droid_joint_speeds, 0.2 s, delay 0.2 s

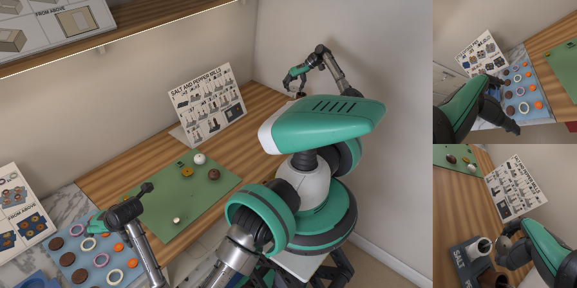R joints 88 78 -61 47 109 -91 -70, 446 -631 204, 2 -2 -100, 76 65 0, 43, tips 16 17 124, 24 74 125, 7 76 125, -10 43 56, -22 42 51. L joints -4 55 56 126 64 -108 16, 342 480 239, 0 0 -100, -96 -26 0, 96, tips 15 12 123, 21 -106 124, 4 -106 125, -13 -107 122, -28 -104 102. Torso joints 263. Base. Camera -231 654 1037, 52 -55 -65, -73 -69 0

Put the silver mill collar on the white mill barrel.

[-0.16, 0.25, -0.04, 0.42, 0.19, 0.16, 0.20, 0.71, 0.000, 0.000, 0.000, 0.000, 0.000, 0.000, 0.000, 0.000, 0.000, 0.000, 0.000, 0.000, 0.000, 0.000, 0.000, 0.00, 0.01, -0.02, -0.01, 0.00, 0.01, 0.01, 0.00, 0.000, 0.000, 0.000, 0.000, 0.000, 0.000, 0.000, 0.000, 0.000, 0.000, 0.000, 0.000, 0.000, 0.000, 0.000, 0.000, 0.000, 0.000, 0.00]
